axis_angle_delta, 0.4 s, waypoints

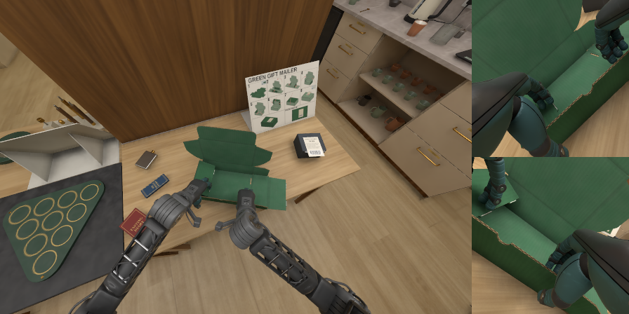R 389 -28 838, 8 -2 -100, 99 -11 8, 34, tips 15 22 125, 21 71 126, 4 72 125, -12 72 122. L 414 135 857, 3 -1 -100, -93 36 -3, 72, tips 15 -3 124, 24 -90 125, 6 -90 125, -10 -40 66. Base. Head 0 60. Camera 227 0 1505, 50 0 -87, 0 -100 0

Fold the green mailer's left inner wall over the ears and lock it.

right position: 0.0 0.0 0.1; rotation: 0.55 -0.79 -0.27 0.1; gripper: 2.2; thumb: 0.0 0.7 0.0; index: 0.0 -0.7 0.0; middle: 0.0 -0.4 0.1; ring: 0.0 -0.5 0.0
left position: 0.0 0.0 0.0; rotation: 0.24 0.86 0.45 0.1; gripper: 7.2; thumb: 0.0 0.0 0.0; index: 0.0 0.0 0.0; middle: 0.0 0.1 0.0; ring: 0.0 0.0 0.0
head: -0.1 0.0
